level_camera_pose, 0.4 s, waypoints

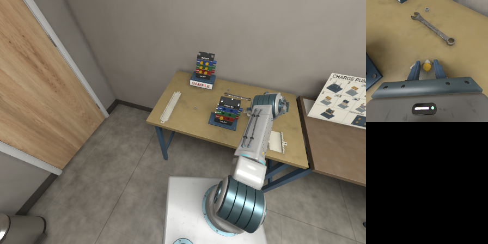R 497 776 703, -35 71 61, 87 0 50, 34. Base. Camera 808, 0 80 59, 100 0 0
R624694426465571561587500550034 B500500500

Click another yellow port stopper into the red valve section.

R624694426465571561587500550000
